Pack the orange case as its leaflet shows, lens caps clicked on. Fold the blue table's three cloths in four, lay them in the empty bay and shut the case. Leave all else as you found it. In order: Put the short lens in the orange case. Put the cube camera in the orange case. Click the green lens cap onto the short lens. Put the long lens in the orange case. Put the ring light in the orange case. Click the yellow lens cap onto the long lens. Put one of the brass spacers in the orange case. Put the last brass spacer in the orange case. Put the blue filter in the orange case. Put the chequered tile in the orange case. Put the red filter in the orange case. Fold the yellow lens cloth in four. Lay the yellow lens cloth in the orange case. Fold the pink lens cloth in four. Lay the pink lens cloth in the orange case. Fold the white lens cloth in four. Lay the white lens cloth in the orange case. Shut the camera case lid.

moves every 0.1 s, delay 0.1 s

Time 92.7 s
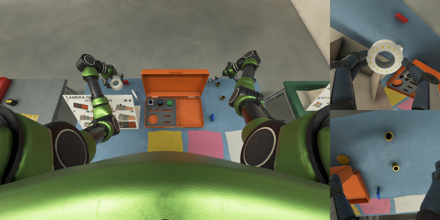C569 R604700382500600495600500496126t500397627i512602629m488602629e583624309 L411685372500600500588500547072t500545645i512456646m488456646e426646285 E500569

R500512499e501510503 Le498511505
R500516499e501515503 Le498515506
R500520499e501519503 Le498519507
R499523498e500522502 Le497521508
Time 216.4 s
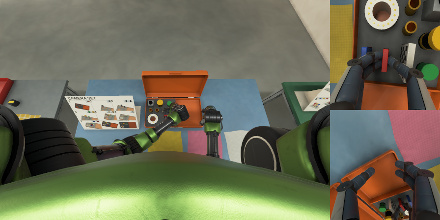C569 R568711318500600500459500409045t500468645i512530647m488530647e551648216 L505725329466594495499506600007t500512645i512488646m488489647e458653262 E500569

hold
Lt500490496i500509496m500510496
Lt500497499i500503499m500503499
Lt500501500i500499500m500499500
Lt500502500i500498500m500498500
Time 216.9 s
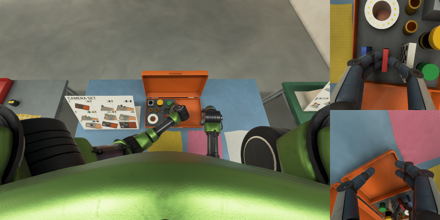C569 R568711318500600500459500409045t500468645i512530647m488530647e551648216 L505725329466594495499506600009t500514645i512488646m488488647e458653262 E500569

Lt500503500i500497500m500497500
Li500497500m500497500
Lm500497500
Lm500497500
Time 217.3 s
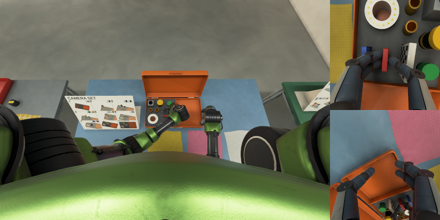C569 R568711318500600500459500409045t500468645i512530647m488530647e551648216 L505725329466594495499506600015t500516645i512484647m488484647e458653262 E500569

hold
hold
L499497499
L499494499
L499490499
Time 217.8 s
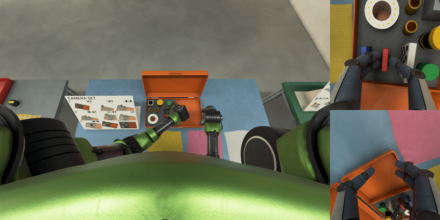C569 R568711318500600500459500409045t500468645i512530647m488530647e551648216 L505725329466594495499506600016t500517645i512484647m488483647e458653262 E500569

L499486499t500502500i500498500m500499500
L499481499
L499477499t500504500i500496500m500497500
L500472499t500504500i500496500m500496500
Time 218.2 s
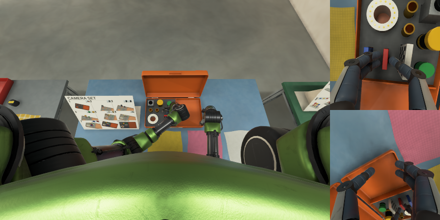C569 R568711318500600500459500409045t500468645i512530647m488530647e551648216 L505720329466594495499505600019t500518645i512482647m488482647e457653261 E500569

L499469499t500504500i500496500
L499471499t500504500i500497500m500497500
L499476499
L499485499500500500500
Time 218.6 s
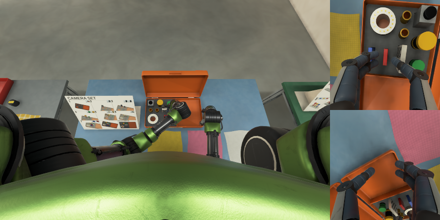C569 R568711318500600500459500409045t500468645i512530647m488530647e551648216 L505712329466594495499505600027t500523645i512478647m488478647e456653261 E500569

hold
hold
hold
hold
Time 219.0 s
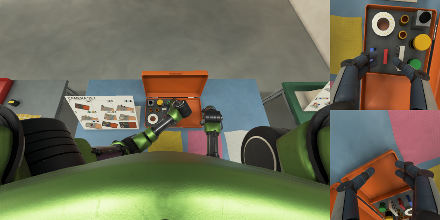C569 R568711318500600500459500409045t500468645i512530647m488530647e551648216 L505709329466594495499505600030t500524645i512477647m488477647e456653260 E500569

B497500500
L500499499 B487500500
B473500500
R500498496501500500500 B460500500
B449500499
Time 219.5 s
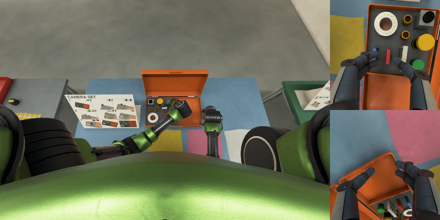C569 R568711314500600499459499409045t500468645i512530647m488530647e551648211 L505709325466594494499506600030t500524645i512477647m488477647e456653256 E500569

B441500499
B437500500
B436500500
B439500500
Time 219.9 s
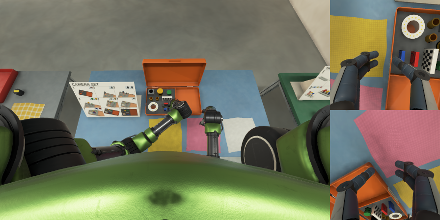C568 R561710318500600500460500408045t500468645i512530647m488530647e544647217 L498708328466594495499505600030t500524645i512477647m488477647e449653261 E500569

B446500499
B456500499
L499501502 B468500500
R499501502 B482500500
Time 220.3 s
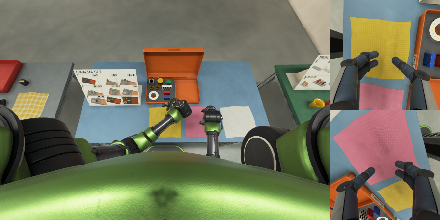C568 R569709312500600500460500409045t500468645i512530647m488530647e552646210 L505706323466594495499505600030t500524645i512477647m488477647e457652254 E500569

hold
hold
hold
hold
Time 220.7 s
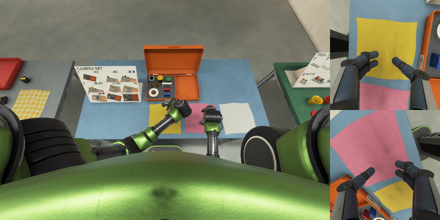C568 R569710317500600500460500408045t500468645i512530647m488530647e552647215 L506707327466594494499505600030t500524645i512477647m488477647e458652259 E500569

hold
hold
hold
hold
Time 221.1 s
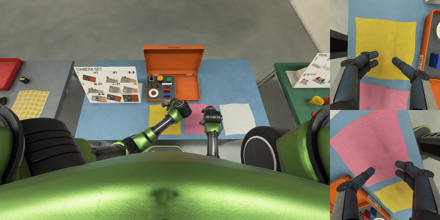C569 R568711310500600500460500408045t500468645i512530647m488530647e551648208 L504709320466594494499505600030t500524645i512477647m488477647e456653252 E500569

hold
R491502506500498500500 L492503504500500498500i500499500m500499499
R481505511500495500500t500501500i500499500m500499500 L484507508501500495500t500502500i500498500m500498499
R466508520500490500500 L471512513501499491500m500498500
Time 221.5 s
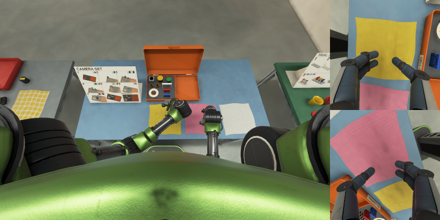C569 R568710315500600500460500408045t500468645i512530647m488530647e553647213 L505708325467594495499505600030t500524645i512477647m488477646e456652256 E500569

R454511527499487500500 L461515518501499488500t500502500i500497500m500497500
R446512533499485500500 L454518522502499486500i500498500
R443514535499484501500 L452519524502499485500t500502500i500497500m500497500
R442514536499484501500t500501500i500499500m500499500 L451520525502499485500
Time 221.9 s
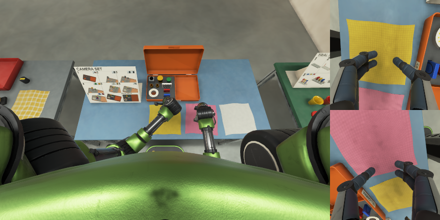C569 R554714323500600499473499404043t500469645i512530647m488530647e559650223 L494713331479598495499505600035t500527645i512474647m488474646e448653251 E500569

R442514536499484501500 L453521524502499485500t500502500m500498500
R443514535499484501500t500504499i500497499m500497499 L457522522502499487500
R445515533500485501500t500501500i500499500m500499500 L464523519502500489500
R453519529500487501500 L474524514502500492500
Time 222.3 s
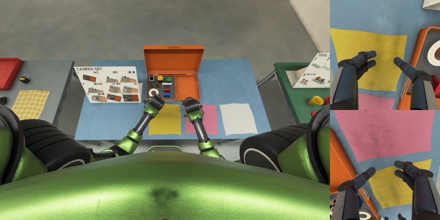C569 R536720331500600497490498400039t500471645i512528646m488528646e558654234 L479721335494600496498504600039t500529645i512473647m488472646e445655243 E500569

R463523525500490501500 L484525511502500495500
R477527518500493501500 L492525507
R488527512 L497523505
R496525506 L499519503
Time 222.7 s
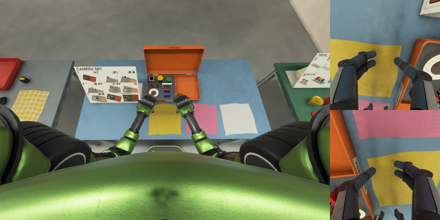C569 R525727339500600497501497400040t500471645i512528647m488528647e555655244 L474729339500600497498503600040t500529645i512472647m488472646e445655244 E500569

R499520502 L500514501
R500514501 L500510500
R500508500
R500505500 L500503499
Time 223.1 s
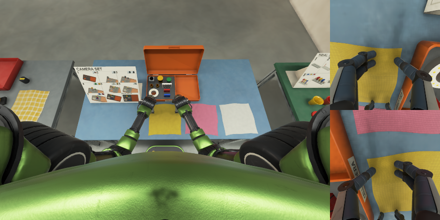C569 R524733340500600497502497400040t500471645i512528647m488528647e554655246 L474733339500600497498503600040t500529645i512472647m488472646e446655245 E500569

hold
hold
hold
hold
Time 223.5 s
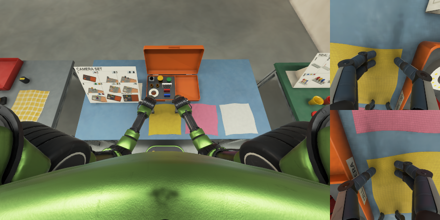C569 R524735341500600497502497400040t500471645i512528647m488528647e554655247 L474734340500600497498503600040t500529645i512472647m488472646e446655245 E500569

R500500498 L500501499
R500501498 L500502499
R500502499 L500503499
R500503499
L500502499
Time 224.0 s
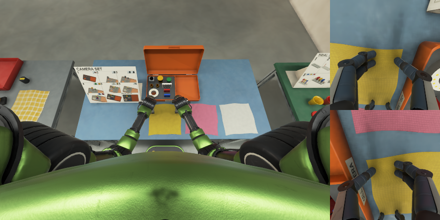C569 R524735340500600498502498400040t500471645i512528647m488528647e554655246 L474735340500600498498502600039t500529645i512472647m488472646e446655245 E500569

hold
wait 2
R500502498t500502500i500498500m500498500 Lt500498500i500502500m500502500
R500502497t500509498i500493498m500493498 L500501497t500492499i500507499m500506499
R500502496t500518494i500486496m500486496 Lt500484495i500513496m500513497
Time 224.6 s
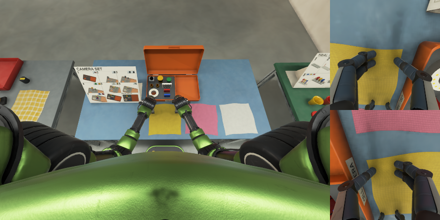C569 R525734344500600498502498400038t500472645i512527646m488527647e555653250 L475734343500600498499502600037t500527645i512473647m488473646e447653249 E500569

R500501495t500525490i500480494m500480494 L500501496t500476491i500520494m500519494
R500500496t500520492i500483495m500483495 L500500496t500481492i500517495m500517495
R500499496t500510497i500489498 L500499496t500491498i500509498m500509498
Rt500483509i500511505m500511505 L500499496t500515508i500489505m500490505
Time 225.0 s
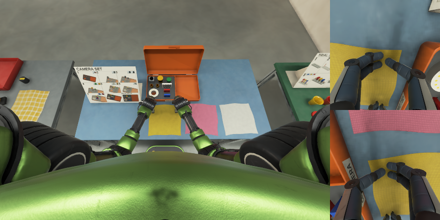C569 R524736340500600498502498400000t500496637i512509641m488509641e554655246 L474735339500600498498502600000t500506638i512491642m488490642e446655245 E500569

R500499497t500485508i500511506m500511506 L500499496t500515508i500489505m500490505
R500499497t500487506 Lt500512506m500492504
R500500496 L500500497t500504502
Rt500502500i500498500m500498500 L500501497t500497499i500503499m500503499
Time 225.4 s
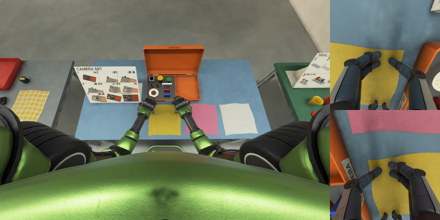C569 R524735339500600498502498400015t500484644i512516646m488517646e554655245 L474735338500600498498502600016t500516644i512483646m488483646e445655244 E500569

R500501496t500509497i500493497m500492497 L500501496t500491497i500508498m500508498
Rt500518493i500486495m500486495 Lt500498501i500502501m500503500
R500500496t500520490i500484493m500483493 L500500496t500497499i500502499m500503499
Rt500515492i500487495m500487495 Lt500488495i500510496m500510496
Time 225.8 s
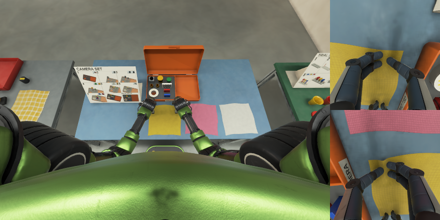C569 R524736338500600497502497400000t500495640i512507643m488507643e555655245 L474735337500600498498502600008t500512644i512487646m488487646e445655243 E500569

R500499496t500512495i500488496m500489496 L500500496t500479489i500517493m500518493
L500499497m500516493
R500500496i500490496m500489496 L500499496t500490495m500510496
R500500496t500512494i500489495m500488495 Lt500509506i500495504m500495504
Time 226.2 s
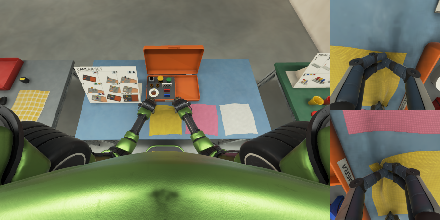C569 R524735337500600498502498400000t500499639i512504643m488505643e555655244 L474735336500600497498503600000t500501639i512496642m488496642e445655243 E500569

Ri500488494 L500499497t500507506i500497504m500497504
Rt500512493m500488494 Lt500505505m500499503
R500500498t500513493 L500500498t500500502i500502501m500502501
Lt500497501i500503501m500504501
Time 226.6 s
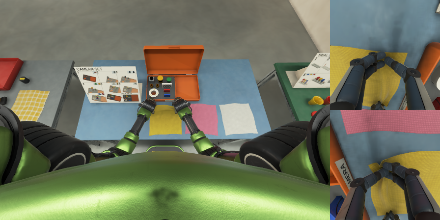C569 R524735337500600497502498400000t500499640i512503643m488504643e555655243 L474735336500600498498502600000t500507645i512493646m488494646e445655242 E500569

Li500504500m500504500
Ri500487494m500487494 Lt500496500i500505500m500505500
Lt500496498i500504498m500504498
Lt500486492i500511494m500512494
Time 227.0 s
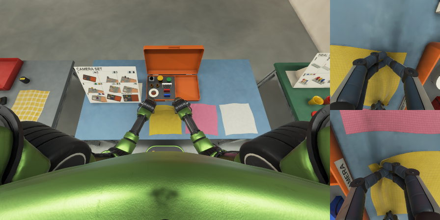C569 R524736337500600498502498400000t500500640i512504644m488504644e555655243 L474735336500600498498502600000t500505646i512496647m488496647e444655242 E500569

Lt500477486i500518490m500519490
Lt500476485i500520490m500521489
L500500499
Li500518490
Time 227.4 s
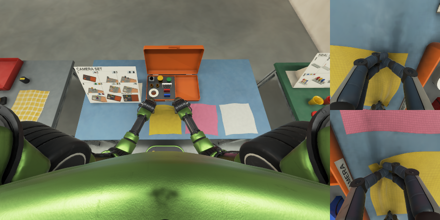C569 R524735336500600497502497400000t500499640i512503644m488503644e555655243 L474735336500600497498503600000t500501643i512499645m488500646e444655242 E500569

Lm500518490
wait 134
L500499499t500481489i500515492m500516491
L500497499t500484491i500513493m500513493
L500495499t500490494i500507495m500508495
L500494500t500499499i500500499m500500499
L500494501t500513502i500488501m500488501
L500495502t500508502i500494501m500494501
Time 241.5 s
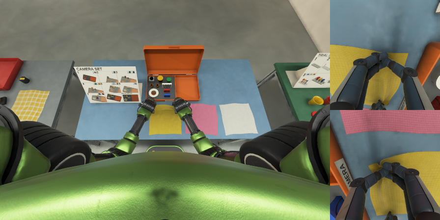C569 R524735336500600497502497400000t500499640i512503644m488503644e555655243 L474734336500600498498502600000t500502644i512497646m488498646e444655242 E500569

L501497502t500514502i500488501m500487501
L501498503t500505500i500496500m500495500
L501499503t500509500i500491500m500490500
L501499504t500503500i500496500m500496500
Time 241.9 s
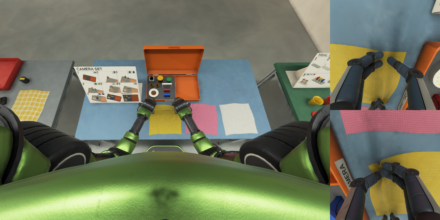C569 R524735336500600497502497400000t500499640i512503644m488503644e555655243 L474733336500600497498503600010t500514645i512487646m488487647e445655242 E500569

L501500504t500507500i500492500m500492500
L502500504t500504500i500496500m500496500
L502500503t500507500i500493500m500493500
L501499503t500504500i500496500m500496500
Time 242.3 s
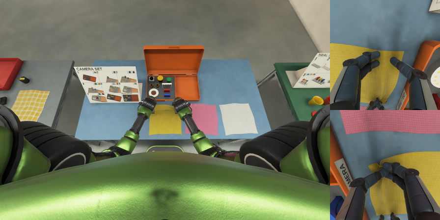C569 R524735336500600497502497400000t500499640i512503644m488503644e555655243 L474733338500600497498503600025t500521645i512480646m488480647e445655244 E500569

L501500503t500506500i500494500m500494500
L501500503m500496500
L501501503t500504500i500496500m500496500
L501502502
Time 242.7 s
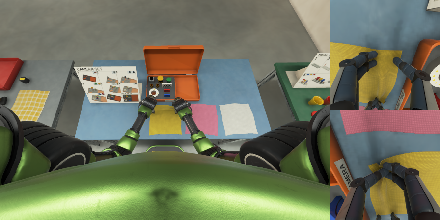C569 R524735336500600497502497400000t500499640i512503644m488503644e555655243 L475734339500600497498503600037t500528645i512474646m488474647e446655245 E500569

hold
L500502500
hold
hold
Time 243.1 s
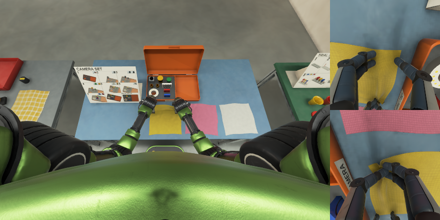C569 R524735336500600497502497400000t500499640i512503644m488503644e555655243 L475734340500600497498503600040t500529645i512472646m488472647e446655246 E500569

hold
hold
L500500499499500500500
L500501499
L500502499
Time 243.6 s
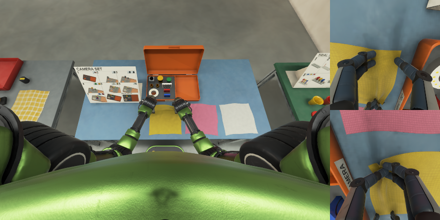C569 R524735336500600497502497400000t500499640i512503644m488503644e555655243 L475735340500600497498503600040t500529645i512472646m488472647e446655246 E500569

L500503499
L500503499
L500503499
Rt500514492
L500503498500500500500
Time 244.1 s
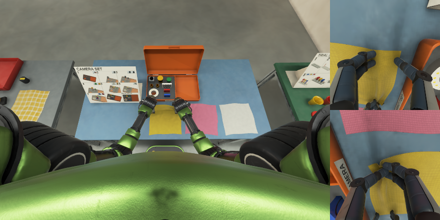C569 R524736336500600498502498400000t500499640i512503644m488503644e555655243 L475735340500600497498503600039t500528645i512472646m488472647e446655247 E500569

L500503498t500501501
Ri500486493
Rm500487493
hold
Lt500502501
Lt500501501m500501500
L500503497t500497499i500503499m500503499
L500503496t500497500i500503500m500504500
L500503495t500495499i500503499m500504499
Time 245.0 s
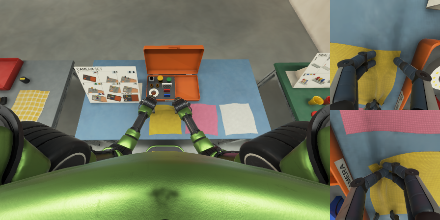C569 R525734340500600497502497400000t500500640i512503644m488504644e556653247 L476734344500600498498502600036t500527645i512473646m488473646e447653250 E500569

Lt500489497i500508498m500508498
L500502494t500500501i500500501m500501500
L500502495t500493498i500507499m500507498
L500501495499500500500t500485494i500513496m500514496
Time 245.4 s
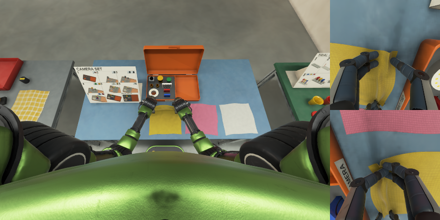C569 R524735336500600497502497400000t500500640i512503644m488504644e555655243 L475735339500600497498503600024t500520643i512478645m488479645e446655246 E500569

L500502495498500500500t500478491i500519494m500519494
Lt500483493i500515495m500515495
L501499497t500489496i500511497m500511497
L500499497t500494500i500507499m500507499
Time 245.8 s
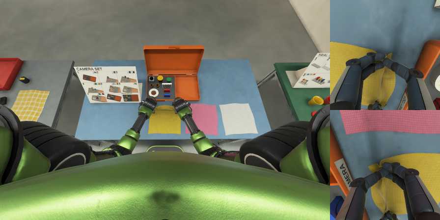C569 R524735336500600497502497400000t500500640i512503644m488504644e555655243 L475736338500600496498504600000t500503637i512493641m488493641e446655245 E500569

L500499496499500500500t500497501i500505500m500505500
Lt500499501i500503500m500503500
Lt500501502i500501500m500502500
Lt500503503i500499501m500500501
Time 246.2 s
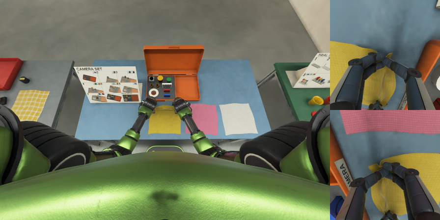C569 R524735336500600497502498400000t500500640i512503644m488504644e555655243 L475736337500600495498505600000t500503640i512493644m488494643e446655245 E500569

Lt500505503i500498501m500499501
Li500498501m500498501
Lt500504502i500498501m500498501
Lt500504502
Lt500504502i500498501m500498501
Lt500504502i500498501m500498501
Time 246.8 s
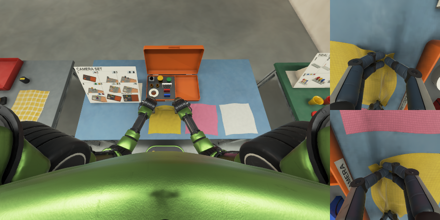C569 R524735336500600497502497400000t500500640i512503644m488504644e555655243 L475736337500600495498505600000t500508643i512491645m488492645e446655245 E500569

L500501499t500502501i500500501m500500501
Lt500494498i500506498m500506498
Lt500486493i500513494m500513494
Lt500481489i500517492m500517492
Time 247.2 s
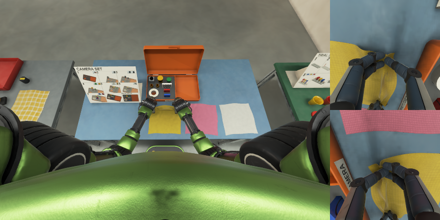C569 R524736337500600497502497400000t500500640i512503644m488504644e555655243 L475736337500600495498505600000t500505642i512494644m488495644e446655245 E500569

Lt500483490
hold
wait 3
R500498499 L500499498
R500496499 L500497498
